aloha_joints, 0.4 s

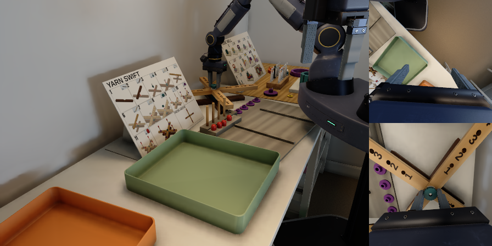R joints 28 41 -27 84 6 43 85, 398 -546 94, 1 1 -100, 70 -71 0, 33. L joints 3 8 0 87 -20 84 -1, 419 324 405, 0 0 -100, 0 100 0, 110. Torso joints 595. Base. Camera 749 803 540, -13 -90 -42, -99 16 -3
[0.056, 0.139, 0.004, 1.518, -0.352, 1.472, -0.019, 1.00, 0.490, 0.724, -0.463, 1.468, 0.113, 0.748, 1.481, 0.30, 0.595, 0.000, 0.000, 0.000]

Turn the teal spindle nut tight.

[0.057, 0.140, 0.004, 1.519, -0.352, 1.470, -0.019, 1.00, 0.397, 0.764, -0.614, 1.479, 0.278, 0.741, 2.063, 0.39, 0.595, 0.000, 0.000, 0.000]
